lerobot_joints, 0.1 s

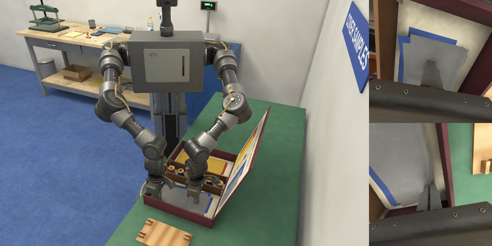R joints 81 -3 -125 66 -54 5 98, 537 -42 829, 0 1 -100, 91 -41 0, 2. L joints 78 8 -118 69 -59 -3 41, 550 128 821, 2 3 -100, 92 -39 0, 0. Torso joints 839. Base. Camera 1319 52 1752, -83 2 -56, 2 100 0
{"right_j1.pos": 80.7, "right_j2.pos": -3.5, "right_j3.pos": -125.1, "right_j4.pos": 65.8, "right_j5.pos": -54.4, "right_j6.pos": 4.9, "right_j7.pos": 98.1, "right_grip.pos": 2, "left_j1.pos": 77.9, "left_j2.pos": 7.8, "left_j3.pos": -118.4, "left_j4.pos": 69.1, "left_j5.pos": -59.2, "left_j6.pos": -2.9, "left_j7.pos": 41.3, "left_grip.pos": 0, "t1.pos": 838.6, "forward.pos": 0.0, "left.pos": 0.0, "turn_left.pos": 0.0}

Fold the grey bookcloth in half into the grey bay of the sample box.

{"right_j1.pos": 80.5, "right_j2.pos": -3.5, "right_j3.pos": -125.2, "right_j4.pos": 65.6, "right_j5.pos": -54.3, "right_j6.pos": 4.9, "right_j7.pos": 98.1, "right_grip.pos": 4, "left_j1.pos": 77.6, "left_j2.pos": 7.9, "left_j3.pos": -118.0, "left_j4.pos": 70.1, "left_j5.pos": -59.5, "left_j6.pos": -3.7, "left_j7.pos": 42.9, "left_grip.pos": 0, "t1.pos": 838.4, "forward.pos": 0.0, "left.pos": 0.0, "turn_left.pos": 0.0}
